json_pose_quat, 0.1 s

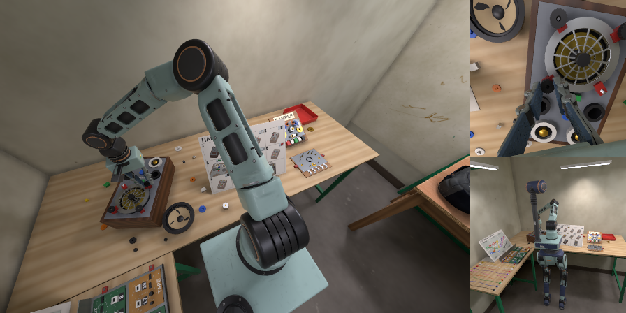R 440 318 956, 0 0 -100, -3 100 0, 23. Base. Head -24 52. Camera -12 104 1548, 56 -25 -79, -41 -91 0
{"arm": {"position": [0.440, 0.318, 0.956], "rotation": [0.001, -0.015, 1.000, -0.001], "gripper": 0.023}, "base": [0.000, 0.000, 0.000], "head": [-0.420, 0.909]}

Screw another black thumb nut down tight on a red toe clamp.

{"arm": {"position": [0.440, 0.319, 0.956], "rotation": [0.001, 0.218, 0.976, -0.001], "gripper": 0.013}, "head": [-0.419, 0.908]}
